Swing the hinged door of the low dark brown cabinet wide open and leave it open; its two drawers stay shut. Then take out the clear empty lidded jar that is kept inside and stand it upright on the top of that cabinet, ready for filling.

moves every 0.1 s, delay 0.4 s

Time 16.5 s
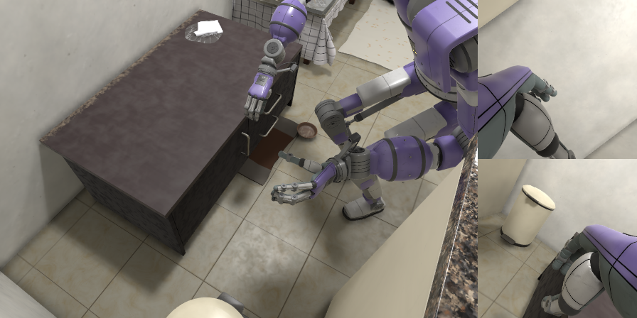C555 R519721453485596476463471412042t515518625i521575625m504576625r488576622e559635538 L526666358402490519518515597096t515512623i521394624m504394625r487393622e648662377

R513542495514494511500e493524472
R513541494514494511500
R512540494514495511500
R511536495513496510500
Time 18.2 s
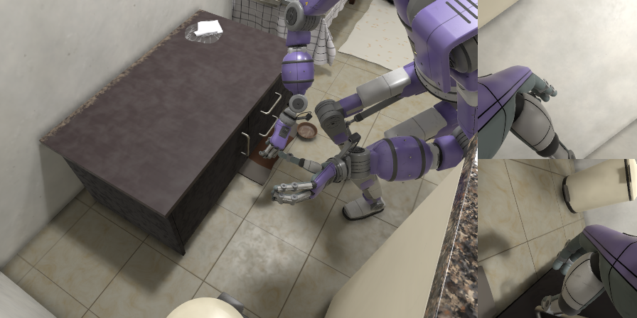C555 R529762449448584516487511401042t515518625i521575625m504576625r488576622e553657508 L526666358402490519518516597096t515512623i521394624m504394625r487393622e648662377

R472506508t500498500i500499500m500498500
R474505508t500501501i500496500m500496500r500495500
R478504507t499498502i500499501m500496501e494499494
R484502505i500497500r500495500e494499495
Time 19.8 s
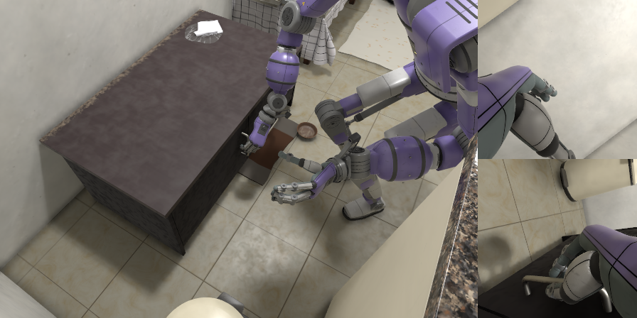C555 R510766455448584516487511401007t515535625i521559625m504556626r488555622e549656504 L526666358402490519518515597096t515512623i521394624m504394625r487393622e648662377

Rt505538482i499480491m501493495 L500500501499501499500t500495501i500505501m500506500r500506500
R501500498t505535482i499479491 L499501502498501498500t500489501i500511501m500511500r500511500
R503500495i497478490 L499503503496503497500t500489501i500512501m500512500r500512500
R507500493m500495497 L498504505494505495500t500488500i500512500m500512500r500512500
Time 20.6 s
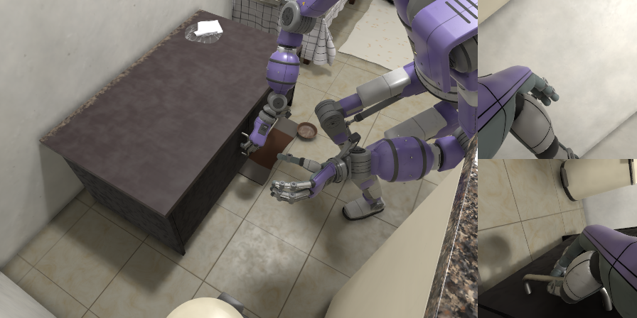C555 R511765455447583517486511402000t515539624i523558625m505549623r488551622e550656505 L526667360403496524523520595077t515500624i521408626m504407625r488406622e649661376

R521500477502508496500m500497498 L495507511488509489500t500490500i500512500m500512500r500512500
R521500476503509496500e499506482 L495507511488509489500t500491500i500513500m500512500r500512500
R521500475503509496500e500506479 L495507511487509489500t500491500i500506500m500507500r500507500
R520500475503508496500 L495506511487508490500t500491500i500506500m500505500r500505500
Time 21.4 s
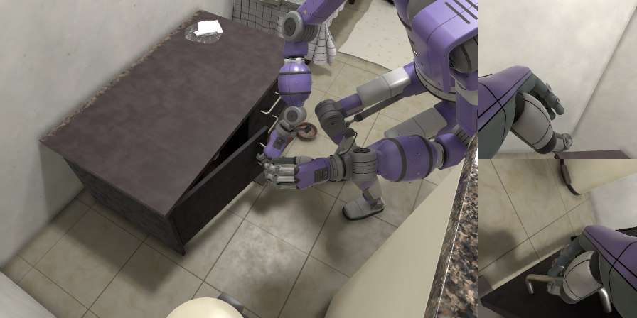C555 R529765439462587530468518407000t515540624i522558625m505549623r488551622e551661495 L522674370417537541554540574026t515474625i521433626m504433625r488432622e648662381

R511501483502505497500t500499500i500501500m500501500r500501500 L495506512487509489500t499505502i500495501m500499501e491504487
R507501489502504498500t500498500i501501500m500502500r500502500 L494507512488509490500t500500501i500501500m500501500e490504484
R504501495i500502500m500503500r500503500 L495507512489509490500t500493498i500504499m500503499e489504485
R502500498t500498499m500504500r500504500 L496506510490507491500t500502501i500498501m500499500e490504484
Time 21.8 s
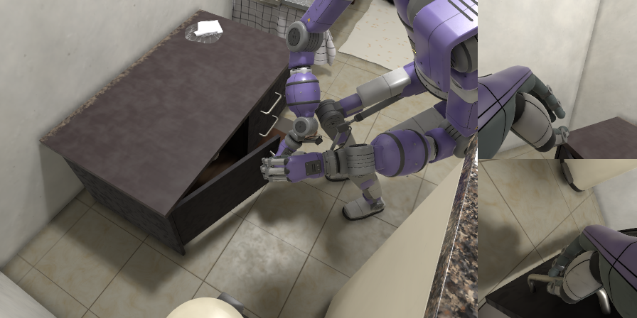C555 R537765429470588536459522411000t515539624i521559625m505549623r488551622e554664486 L521678375430558542569542558015t515468623i521439625m504436625r488435622e643665386

Rt500492500i500508499m500514501r500511500 L497504507492505494500e492502485
Rt500489500i499512499m500515501r500515500 L498502505495504496500e494501487
Rm500516502 L498501503497503498500e496500491
Ri499503500m500507501 L499501502499501499500
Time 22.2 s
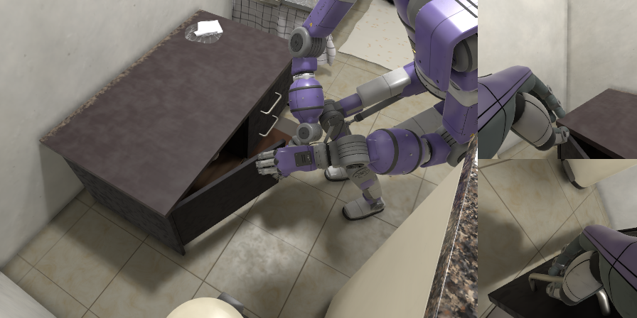C555 R539766426472588539456525413005t515537624i522562626m505552623r488554622e556665483 L519681380445574539582539542009t516464622i521441624m504438624r488435622e639666379

Ri500497500m499503501
Rt500499501i500495501
hold
R501499499
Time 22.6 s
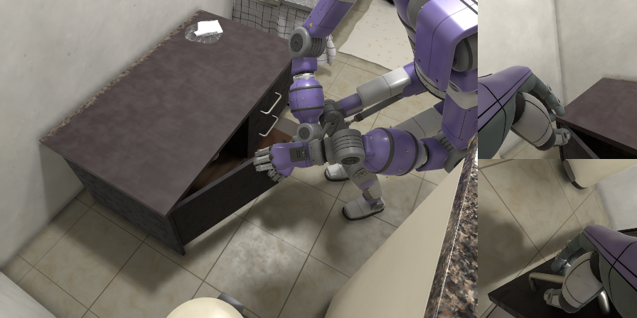C555 R539766426472588539457525413030t515526624i521573625m505569625r488569622e556665482 L518682381449578537585538537019t515470624i521436626m504436625r488435622e637667376

R503498496
R507496492
R510491488 L500501501499501500500e500499493
R511483488500501501500e497499500 L499504506498503499500e499499487
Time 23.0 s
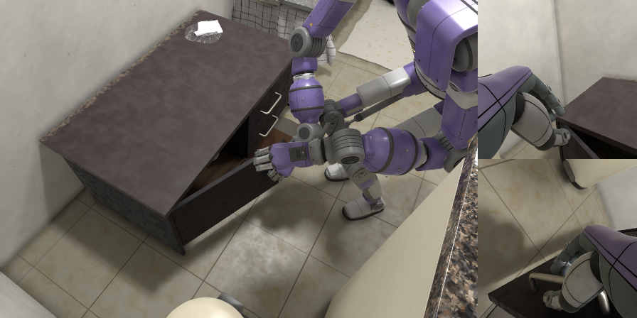C555 R539765425472588539457525413028t515525625i521568626m504569625r488569622e556665482 L518682381449578537585538537019t515470624i521436626m504436625r488435622e637667376

R510473492e493497507 L498509513496505499500e496500487
R507463499499502501500e491494517 L496515522494508498500
R503455505499502502500e489492524 L495520529492511498500
R501450510499502503500e488490526 L494524535491514497500
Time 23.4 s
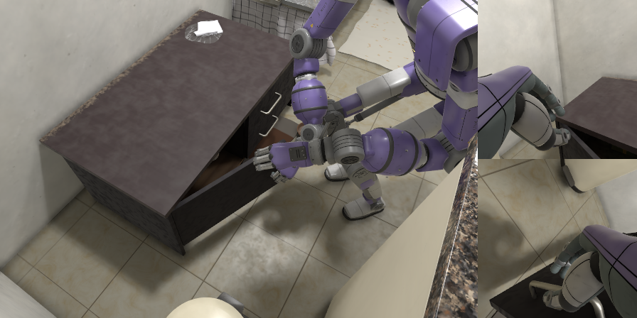C555 R543761421472588539456524413028t515525625i521568626m504569625r488569622e556665481 L518683382450579536586538535019t515470624i521436626m504436625r488435622e637666373

R500449513499502503500e489489526 L494526538490515497500
R498451517499503503500e491488526 L494527539489515497500
R495458523499503504500e493488528 L494527540489515497500
R491469530499504505500e496486532 L494527539489515497500
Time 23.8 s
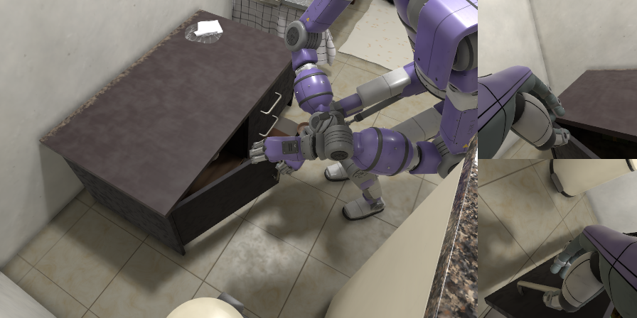C555 R545743422471588538453522414028t515525625i521568626m504569625r488569622e551662491 L517692394458584534591538517019t515470624i521436626m504436625r488435622e632668371

R487479538499505506500e499483536 L494526539489515497500
R483486544498505507500e502480540 L494526539490515497500e470503502
R482491549497505507500e504477543 L493526539490515497500e466502500
R481493550497506507500e506474542 L494527538489514497500e466501505
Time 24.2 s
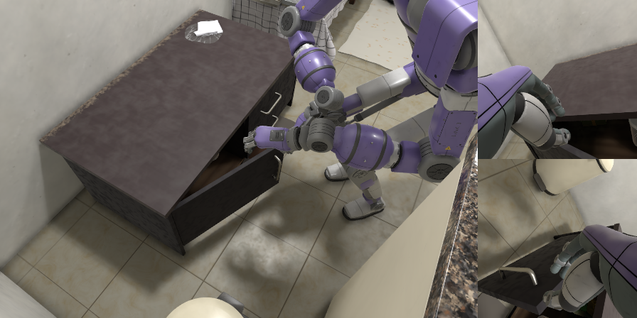C555 R543725432468587537448517416028t515525625i521568626m504569625r488569622e548656504 L514704411470591528593534490020t515470624i521436626m504436625r488435622e622670372

R482493549497506507500e508473538 L494527538490514497500e467500512
R484494543498505507500t500495500i500505500m500504501r500505500e508476531 L495529534491513497500
R487495535498504506500t500490500i500511500m500510501r500510500e507480524 L496531527493510498500
R491496525499503504500t500485500i500516500m500515500r500512500 L498534518495507499500
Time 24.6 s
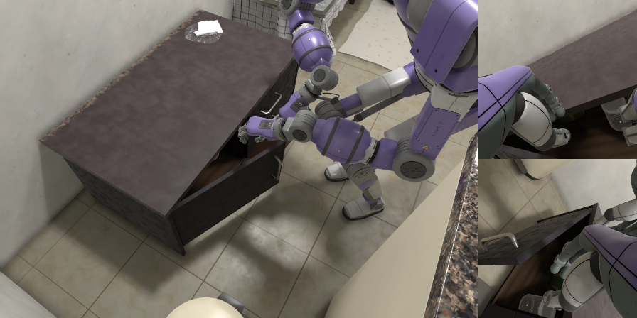C555 R535720452462585536441508420028t515525625i521568626m504569625r488569622e550646521 L512716427479596518590526464020t515470624i521436626m504436625r488435622e608671374

R495498514t500482500i500517500m500517500r500514500 L499535509498504499500
R497500507500501501500t500481499i500518499m500518499r500517500 L502534500499501500500
Rt500481499i500518499m500518499r500520500 L506528492500499500500
Rt500483498i500514499m500518499r500517499 L510520483501497500500
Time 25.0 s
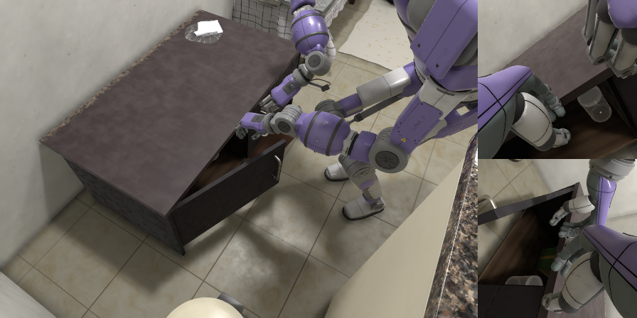C555 R530717467458583536435500424046t515517625i521578626m504578626r488578622e553637532 L510729439484598510584519448020t515470624i521436626m504436625r488435622e598671380

L514512475501495500500
Ri500505499r500507499 L517506469500494501500
Rm501501500r500504500 L517502463500493501500
L516500459501492501500
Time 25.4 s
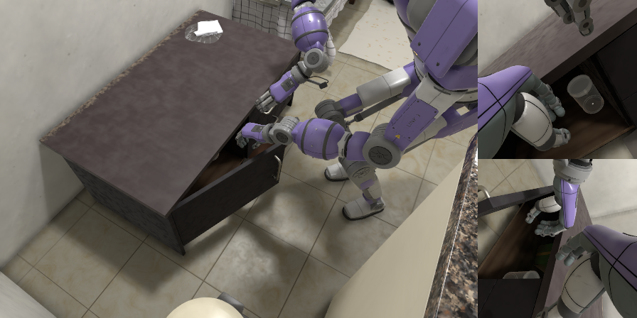C555 R529717469457583536435500424092t515493624i521601625m503600625r487600622e553636533 L512742436484598509584518449020t515470624i521436626m504436625r488435622e597670381

L515500455501490501500
R500500499 L516500453501488501500
R499501498 L520500451501487501500
R497502494 L524500453502487501500
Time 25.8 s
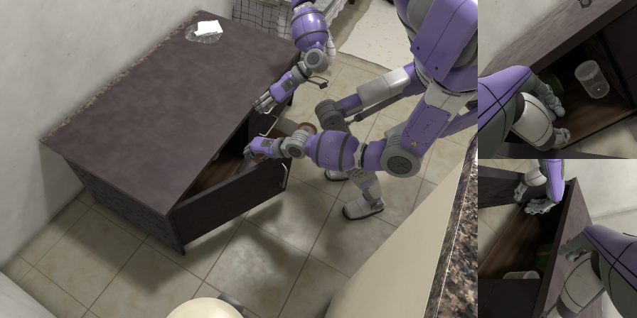C555 R529717469457583536435500424096t515488623i521606624m504606625r487607621e553636533 L519743421482598508589519458019t515470624i521436626m504436625r488435622e609671374

R494505490 L527500457502487501500
R491508484500501501500 L527500458501486501500
R488510480 L521500459501486501500
R487511477499501501500 L511501458501486501500r500501500
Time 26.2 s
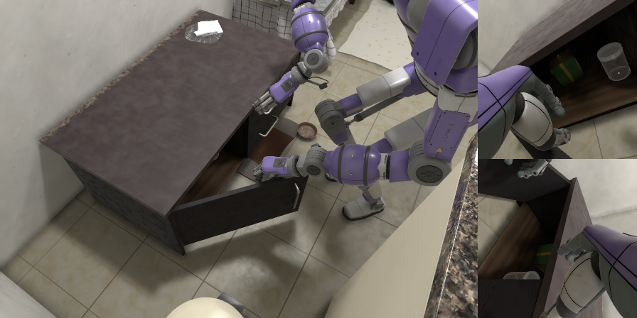C555 R528718468457583536435500424096t515488623i521606624m504606625r487607621e553637532 L528743400480598507594522475020t515470624i521436626m504436625r488435622e624669368

R487511476 L499501458501486501500
R487511475499500501500e491514477 L491500458501486501500
R486511475e491513476 L484500458501486501500
R486511475500501501500e493512475 L480500460501487501500
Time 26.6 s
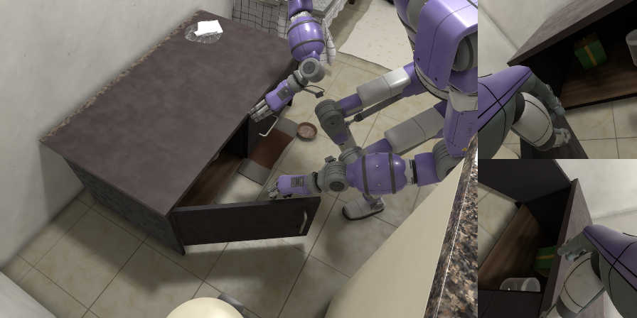C555 R524722460457582536434498425096t515488623i521606624m504606625r487607621e550643525 L537743382477597505597523496020t515471624i521436626m504436625r488435622e635666368

R487512476500501501500e495512476 L479500464501487501500
R487511476499501501500e496511476 L479500467501488501500
R487511476499501501500e496511476 L479500470501489501500
R487511476e496510475 L478499474500489501500
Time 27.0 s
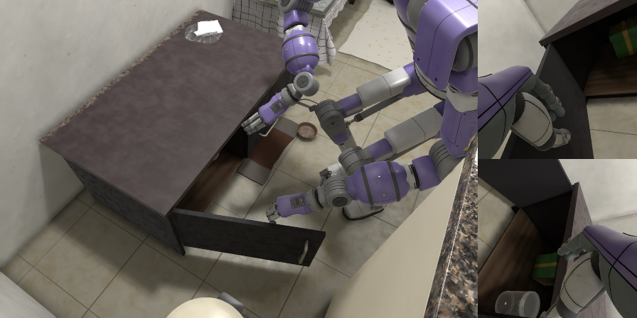C555 R518727449456582536433497426096t515488623i521606624m504606625r487607621e547649515 L531743364475597502596525516020t515471625i521436626m504436625r488435622e632667368

R487512476499500501500e497509475 L479500478500490501500
R487511477499500501500 L481500481500492501500
R489509480499501501500 L485500484501493500500
R492507485 L490497490501495500500
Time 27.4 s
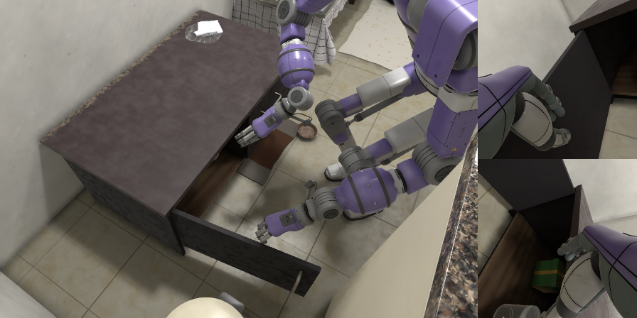C555 R512732438455582537432496427096t515488623i521606624m504606625r487607621e545654504 L521743351473596499591526533020t515471625i521436626m504436625r488435622e622670370

R495505490 L496492497500497500500
R497503494 L505487504499499501500t500505500i500495500m500495500r500494500
L514482509497501502500t500511500i500489500m500489500r500489500
L523479509495503504500t500516500i500484500m500484500r500486500
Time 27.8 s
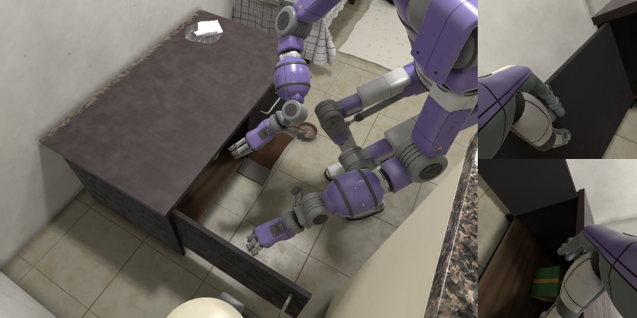C555 R507736430455581536432494427096t515488623i521606624m504606625r487607621e545657495 L515742344473596498587526542020t515471625i521436626m504436625r488435622e614671372

L532478509494504507500t500518500i500482500m500483500r500484500
L538479506492505509500t500519500i500482500m500482500r500482500
L541480503490506510500t500519500i500482500m500482500r500482500
L540482501490507509500t500517499i500484499m500482500r500481500
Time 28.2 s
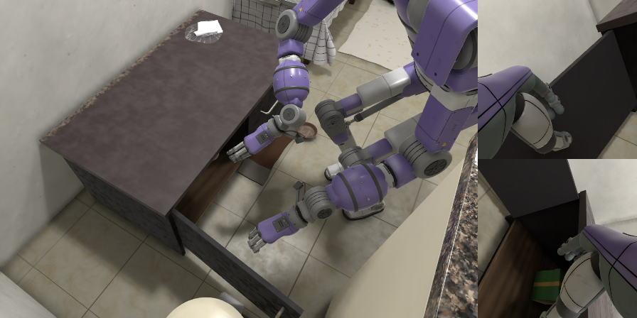C555 R506737428455581536432494427096t515488623i521606624m504606625r487607621e545657493 L520735346470595494586530540039t515480625i521426626m504426625r488425622e623670376

L537485501491506508500t500515498i500489499m500485500r500484499
L527489501494505507500i500492499
L519492501496503505500i500495499
L511496500497502503500r500499500
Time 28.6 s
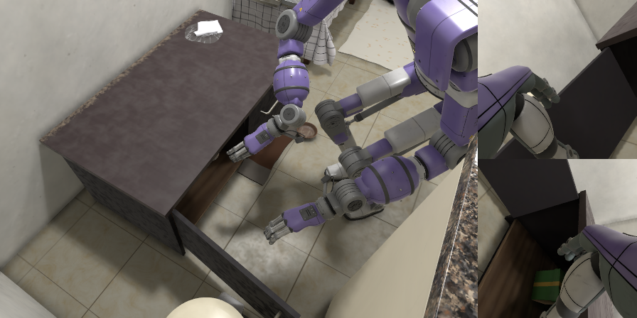C555 R506737428455582536432494427096t515488623i521606624m504606625r487607621e545657493 L536726348457589485584546528085t515503625i521403626m504403625r488403622e643664379

hold
L501500500
hold
hold
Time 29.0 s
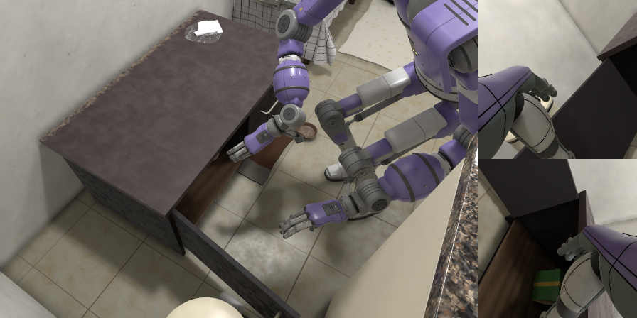C555 R506737428455582536432494427096t515488623i521606624m504606625r487607621e545657493 L545722348449584481582554520096t515512623i521394624m504394625r488393621e652660380

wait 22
L500501500
R500505500e498504499 L500505500e500504500
R501512500e497511500 L500511500e500510500
R501518500e497520501 L501517500e500516500
R500522501e497524502 L500522500500500499500e499519500
R500527501e498526500 L500527500e497522500
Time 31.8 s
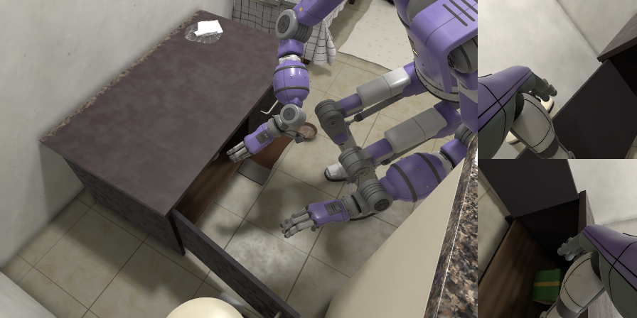C555 R506737428455582536432494427096t515488623i521606624m504606625r487607621e545658493 L545722348449584481582554520096t515512623i521394624m504394625r488393621e652661380

R500525500e498525500 L500526500e497521500
R500522499e497524501 L500522500e498520500
R499520500e496523502 L500520500e499519500
R499519500e495523502 L500519500e500519500
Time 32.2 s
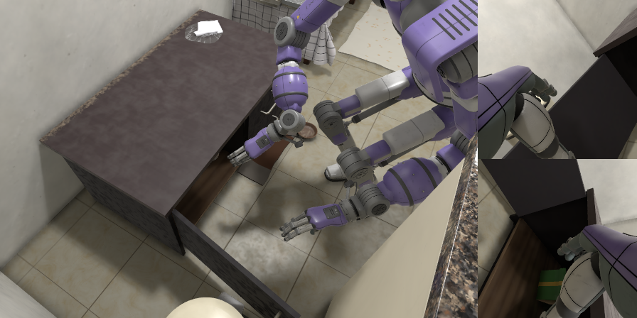C555 R507746429455582536432494427096t515488623i521606624m504606625r487607621e544668493 L545731348450584481582553520096t515512623i521394624m504394625r488393621e651669380

R499519500e496523502 L500520500e499519500
R500520500e497523501 L499520500e498519500
R500519500e497521500 L499519499500500501500e498518500
R500518499e497520500 L500518499e498516500
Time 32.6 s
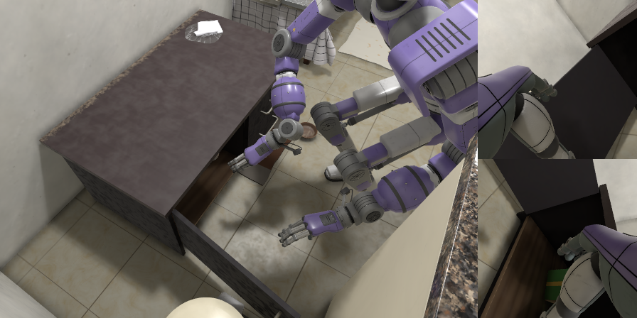C555 R507756429455582536432494427096t515488623i521606624m504606625r487607621e542678493 L545741348450585481582553520096t515512623i521394624m504394625r488393621e650677380

R499518500e498519500 L500518500e498516500
R499517500e498518500 L499517500e498515500
R500518500e498518499 L499518500e497515500
R500518500e498516498 L500518500e498514500
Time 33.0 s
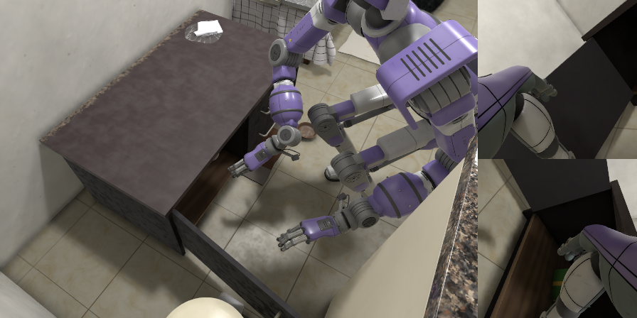C555 R507764428455581536432494427096t515488623i521606624m504606625r487607621e541687494 L545750348449584481582554520096t515512623i521394624m504394625r488393621e650685380

R500514500e499514499 L500514500e499512500
R500509500e500509499 L501510501e500508500
hold
R500501500
